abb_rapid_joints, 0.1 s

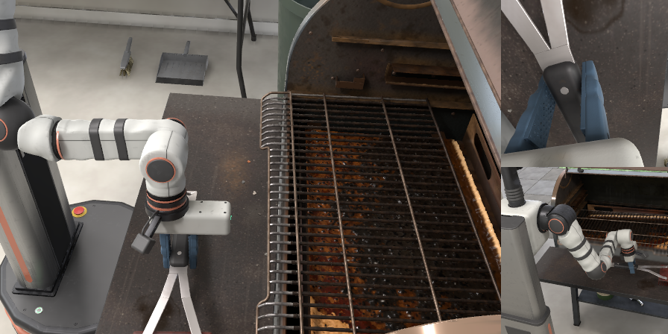R joints -1 25 96 16 -93 -92, 359 -372 63, 1 -16 -99, -100 -7 0, 32. Torso joints 810. Camera 506 -912 805, -2 73 -69, 100 7 4
MoveAbsJ [-1.4,25.4,95.7,16.0,-93.4,-92.1], vmax, fine, tool0;
g_MoveTo 32.4;
Set_torso [809.6];

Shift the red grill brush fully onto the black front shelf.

MoveAbsJ [-2.2,24.0,95.8,13.0,-92.9,-90.7], vmax, fine, tool0;
g_MoveTo 22.3;
